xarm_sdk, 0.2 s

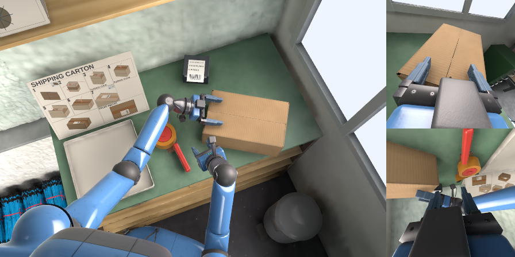R 527 -30 186, 51 51 -69, -71 71 1, 50. L 711 -48 147, 28 -90 -33, -95 -31 1, 94. Base. Camera 129 -130 1416, 35 12 -93, 32 -95 0
right.set_servo_cartesian([527.2, -30.3, 185.8, 179.5, 46.3, -135.5])
right.set_gripper_position(449)
left.set_servo_cartesian([710.7, -48.1, 147.3, 177.7, -70.9, -70.1])
left.set_gripper_position(846)
base.move(0.0, 0.0, 0.0)

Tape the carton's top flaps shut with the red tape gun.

right.set_servo_cartesian([528.5, -30.4, 185.0, 179.4, 46.2, -135.6])
left.set_servo_cartesian([714.7, -53.2, 140.1, 177.5, -70.1, -69.8])
base.move(-3.1, 3.5, 0.2)
